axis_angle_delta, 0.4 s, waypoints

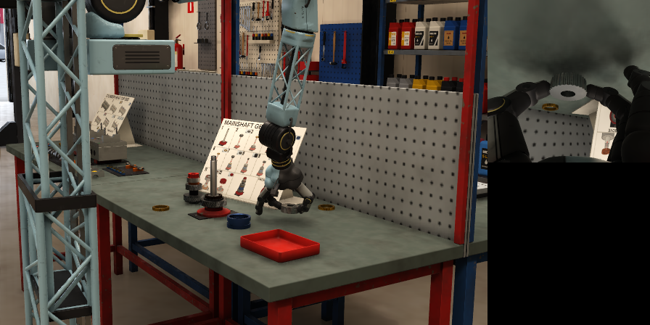R 643 156 41, 35 33 -88, -64 77 4, 50, tips 0 -39 165, 30 94 176, 0 34 165, -30 95 176. Camera -356 -1657 544, 41 89 -17, 91 -42 1

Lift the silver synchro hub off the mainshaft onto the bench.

position: 0.0 0.0 -2.6; rotation: -0.34 -0.84 -0.42 0.3; gripper: 4.9; thumb: 0.0 0.0 0.1; index: 0.0 0.0 0.0; middle: 0.0 0.0 0.1; ring: 0.0 0.0 0.0
